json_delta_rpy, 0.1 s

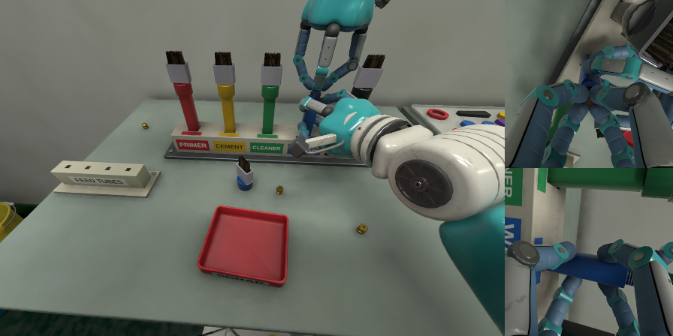R 473 -24 94, 83 48 -28, 52 -50 69, 32, tips 0 -24 122, 19 0 123, 0 21 122, -18 0 123. L 478 -20 148, 1 1 -100, -8 -100 -1, 6, tips 0 10 121, 10 0 121, 0 -9 121, -9 0 121. Base. Head 12 46. Camera 154 17 268, 68 15 -72, 22 -98 0

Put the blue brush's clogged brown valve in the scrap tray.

{"right": {"grip": 0.13}, "left": {"position": {"x": -0.4, "y": -0.2, "z": 1.2}, "rotation": {"roll": 0.1, "pitch": -0.2, "yaw": 10.8}, "grip": 0.00}}
